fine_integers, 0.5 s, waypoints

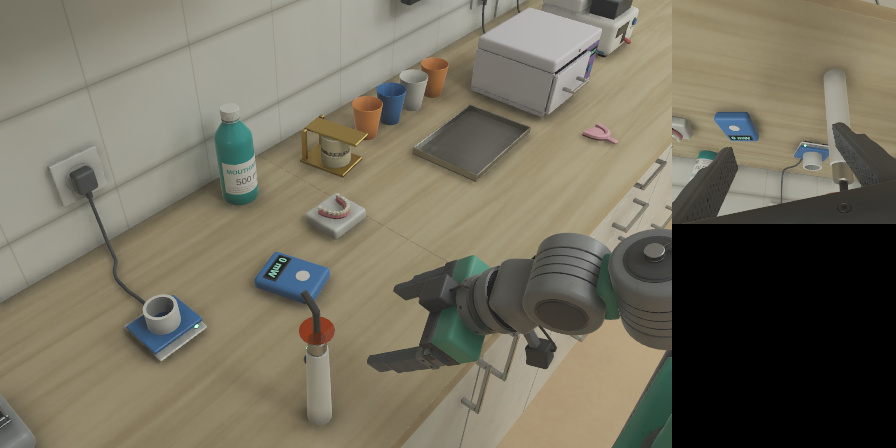R 216 -379 1068, 7 -69 -72, 91 34 -24, 94. Camera 641 -91 1680, -56 -51 -66, -67 74 0
21622,-37870,106755,13590,21665,-8086,9400

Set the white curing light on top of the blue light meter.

27554,-36954,103949,14810,17982,-7806,9100
